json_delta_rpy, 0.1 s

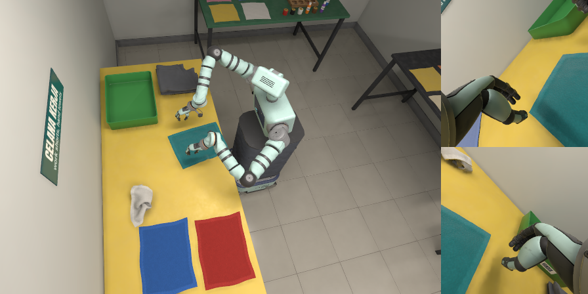R 592 -114 137, 9 -1 -100, 99 -10 9, 23, tips 13 21 105, 17 57 105, 4 57 105. L 579 142 138, 12 -2 -99, -99 11 -13, 23, tips 13 -21 105, 18 -57 106, 4 -57 105. Base. Camera 724 875 1532, -20 -46 -87, -96 25 9

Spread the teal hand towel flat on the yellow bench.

{"right": {"position": {"x": 11.5, "y": 6.2, "z": -6.3}, "rotation": {"roll": 0.1, "pitch": 0.6, "yaw": 0.7}, "grip": 0.24, "thumb": {"thumb_x": 0.0, "thumb_y": 2.2, "thumb_z": -0.5}, "index": {"index_x": 0.0, "index_y": -1.9, "index_z": -0.4}, "middle": {"middle_x": 0.0, "middle_y": -1.1, "middle_z": 0.1}}, "left": {"position": {"x": 5.8, "y": 0.3, "z": -6.4}, "rotation": {"roll": 0.0, "pitch": 0.8, "yaw": 1.1}, "grip": 0.23, "thumb": {"thumb_x": 0.1, "thumb_y": -2.4, "thumb_z": -0.4}, "middle": {"middle_x": 0.0, "middle_y": 1.0, "middle_z": 0.1}}}
